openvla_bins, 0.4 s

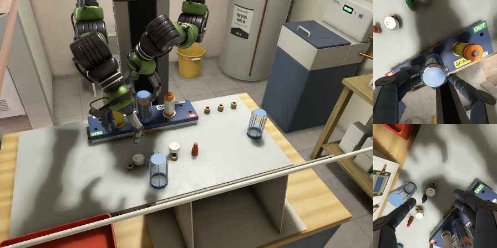R -176 23 802, -5 75 66, -83 -39 39, 73, tips 0 -46 145, 12 45 147, -12 45 147. L -145 -101 964, -5 75 66, -97 -19 14, 52, tips 0 35 145, 12 -35 147, -12 -35 147. Base. Camera 722, 5 -75 -66

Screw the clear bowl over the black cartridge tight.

128 128 128 128 128 128 149 128 128 128 128 128 128 128 128 128 140 120 122 128 121 122 114 128 128 128 128 128 128 128 127 128 128 128 128
